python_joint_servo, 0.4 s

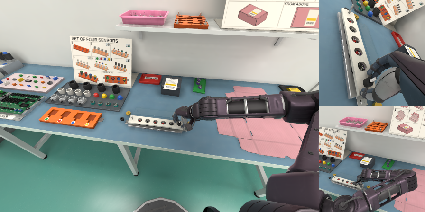R joints 102 66 -123 128 47 -44 57, 441 -182 46, 0 0 -100, 91 41 0, 28, tips 13 19 104, 20 60 105, 5 59 105, -9 34 55, -18 32 50. Torso joints 593. Base. Head -12 46. Camera 129 -19 515, 68 -14 -72, -21 -98 0
arm.servo_j([1.780, 1.144, -2.146, 2.230, 0.822, -0.769, 1.000])
arm.gripper.move(0.028)
arm.move_thumb(0.013, 0.019, 0.104)
arm.move_index(0.020, 0.060, 0.105)
arm.move_middle(0.005, 0.059, 0.105)
arm.move_ring(-0.009, 0.034, 0.055)
arm.move_little(-0.018, 0.032, 0.050)
torso.move(0.593)
base.move(0.000, 0.000, 0.000)
head.move(-0.209, 0.803)

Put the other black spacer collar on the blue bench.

arm.servo_j([1.780, 1.143, -2.146, 2.229, 0.821, -0.770, 1.002])
arm.gripper.move(0.016)
arm.move_thumb(0.013, 0.025, 0.104)
arm.move_index(0.020, 0.053, 0.105)
arm.move_middle(0.005, 0.052, 0.105)
arm.move_ring(-0.009, 0.034, 0.054)
arm.move_little(-0.018, 0.033, 0.049)
